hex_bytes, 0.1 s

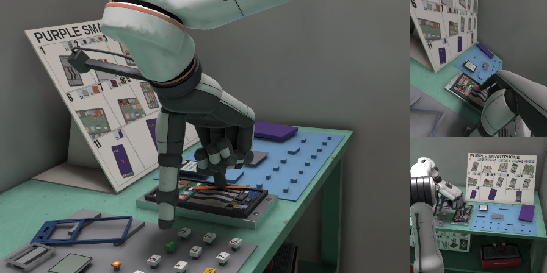R -27 294 655, -2 100 -5, 46 5 88, 98, tips 22 -16 175, 22 147 177, 9 61 105, -14 57 94, -30 56 84. Base. Camera 1098, -2 30 95, 100 5 0

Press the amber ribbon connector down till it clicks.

8277FF8027FE80687046A800800800800800800800800800800800800800800800800800800
